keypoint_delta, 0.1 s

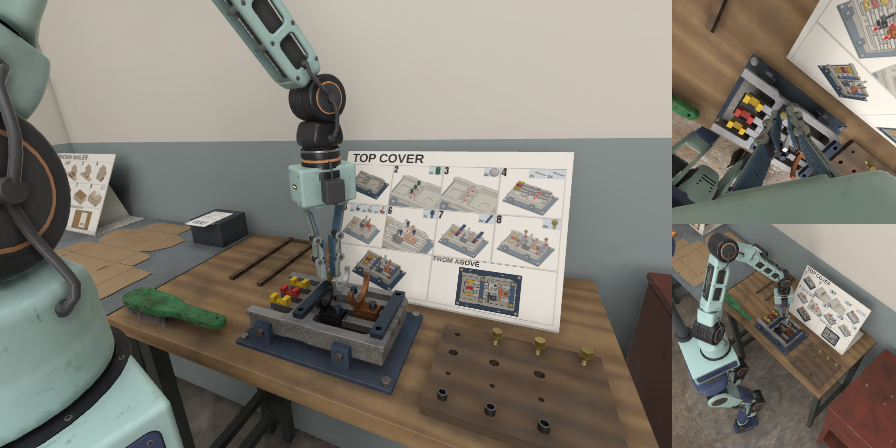R -31 276 543, -1 100 0, 90 1 43, 12. Base. Camera 360, -2 34 94, 100 6 0

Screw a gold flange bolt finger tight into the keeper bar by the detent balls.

R501499501506500513503500482 B500500500
